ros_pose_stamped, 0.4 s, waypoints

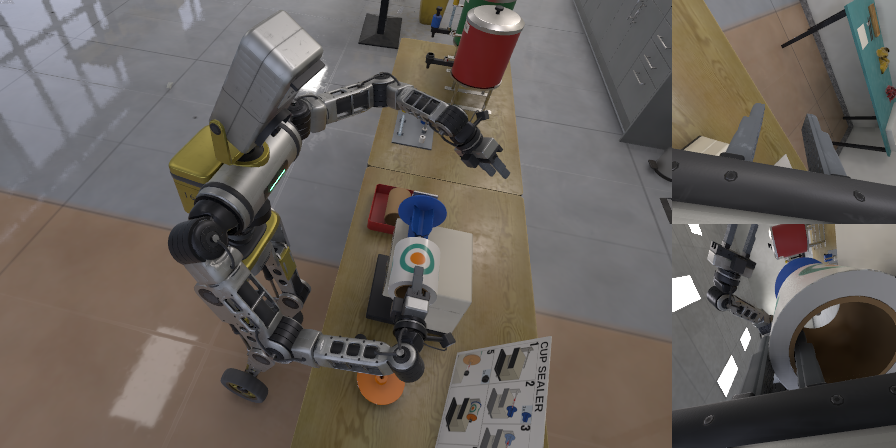R 483 -43 366, -14 99 0, 0 0 -100, 20. L 604 322 423, 76 14 -64, 59 -57 57, 40. Base. Camera 449 -582 1134, -19 61 -77, 93 36 5
right_pose: {position: {x: 0.4830, y: -0.0431, z: 0.3657}, orientation: {x: -0.707, y: -0.048, z: 0.049, w: 0.704}}
right_gripper: {position: 0.0200}
left_pose: {position: {x: 0.6040, y: 0.3215, z: 0.4227}, orientation: {x: 0.790, y: 0.442, z: 0.401, w: 0.138}}
left_gripper: {position: 0.0398}
base: {forward: 0.0000, left: 0.0000, turn_left: 0.000}

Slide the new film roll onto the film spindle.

right_pose: {position: {x: 0.4713, y: 0.0335, z: 0.3678}, orientation: {x: -0.702, y: -0.047, z: 0.050, w: 0.709}}
right_gripper: {position: 0.0101}
left_pose: {position: {x: 0.6034, y: 0.3216, z: 0.4231}, orientation: {x: 0.790, y: 0.442, z: 0.401, w: 0.138}}
base: {forward: -0.0001, left: 0.0000, turn_left: 0.000}
